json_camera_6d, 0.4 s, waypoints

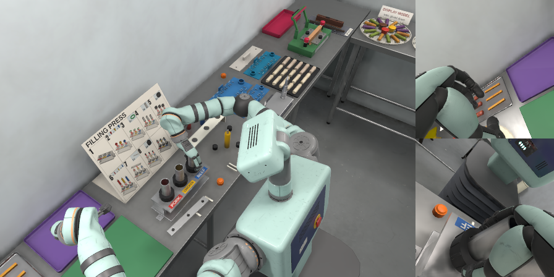R -60 97 1339, 2 68 74, 62 57 -54, 49, tips 12 9 104, 20 70 106, 5 70 105. L -359 270 895, 0 67 75, 94 26 -24, 21, tips 14 -16 90, 14 -62 92, 5 -37 63. Base. Camera 1181, 0 -67 -75
{"right": {"position": [-0.060, 0.097, 1.339], "rotation": [0.781, -0.471, 0.410, 0.624, 0.565, -0.539], "gripper": 0.049, "thumb": [0.012, 0.009, 0.104], "index": [0.020, 0.070, 0.106], "middle": [0.005, 0.070, 0.105]}, "left": {"position": [-0.359, 0.270, 0.895], "rotation": [0.354, -0.698, 0.622, 0.935, 0.264, -0.236], "gripper": 0.021, "thumb": [0.014, -0.016, 0.090], "index": [0.014, -0.062, 0.092], "middle": [0.005, -0.037, 0.063]}, "base": [0.000, 0.000, 0.000]}

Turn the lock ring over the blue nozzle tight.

{"right": {"position": [-0.060, 0.097, 1.339], "rotation": [0.798, -0.450, 0.400, 0.602, 0.581, -0.548], "gripper": 0.049, "thumb": [0.012, 0.008, 0.103], "index": [0.020, 0.072, 0.106], "middle": [0.005, 0.072, 0.106]}, "left": {"position": [-0.358, 0.270, 0.895], "rotation": [0.354, -0.697, 0.623, 0.935, 0.264, -0.236], "gripper": 0.021, "thumb": [0.014, -0.016, 0.091], "index": [0.014, -0.062, 0.092], "middle": [0.005, -0.037, 0.063]}, "base": [0.000, 0.000, 0.000]}
